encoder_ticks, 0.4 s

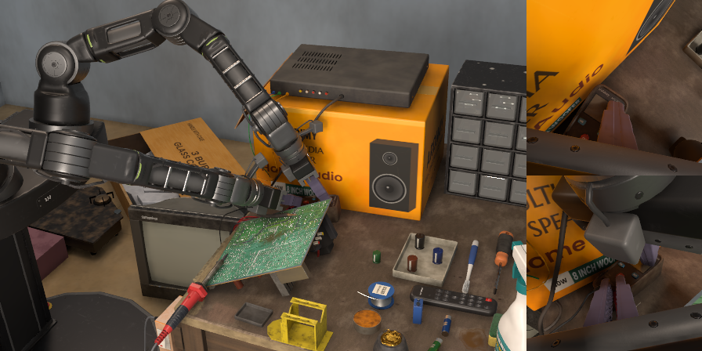R joints 2 85 33 68 9 7 89, 648 237 772, 34 77 -54, 93 -34 11, 9. L joints 16 60 21 74 99 -44 81, 722 259 776, 41 22 -88, 55 -83 5, 0. Torso joints 532. Camera 1281 -1200 1785, -38 77 -51, 91 41 -6
2073,3011,2427,2824,2151,2132,3060,9,2231,2732,2293,2892,3171,1547,2972,0,532

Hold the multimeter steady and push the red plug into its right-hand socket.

2077,3010,2432,2833,2149,2124,3055,24,2233,2740,2290,2889,3169,1551,2972,0,532
